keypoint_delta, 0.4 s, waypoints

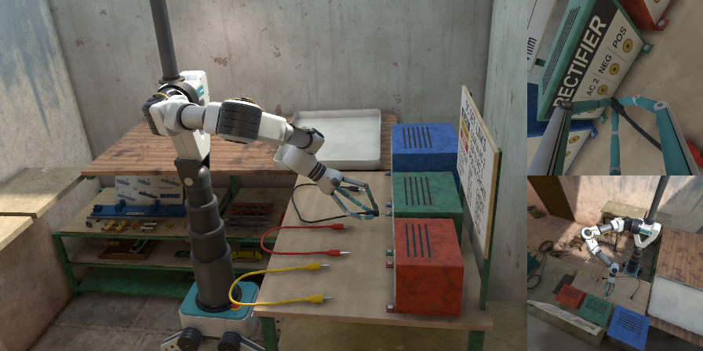R 254 811 1344, 74 65 -16, -64 76 13, 16, tips 0 -14 198, 13 7 199, -13 7 199. Base. Camera 867, -5 43 90, 99 11 0

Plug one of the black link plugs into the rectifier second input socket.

R515501497492509502512487498t500518494i472486487m528486487
